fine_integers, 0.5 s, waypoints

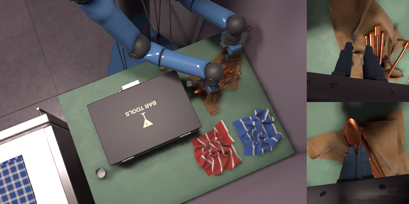R 428 154 64, 1 5 -100, -100 -2 -1, 5. L 324 302 87, 18 1 -98, 98 2 18, 23. Base. Camera 674 -210 1339, -21 8 -97, 37 93 0
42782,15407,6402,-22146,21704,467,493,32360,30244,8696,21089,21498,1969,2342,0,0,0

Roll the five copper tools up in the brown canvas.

42660,16131,5878,-23775,20326,66,0,32374,30251,8721,21086,21512,1962,2342,-9,-2,1
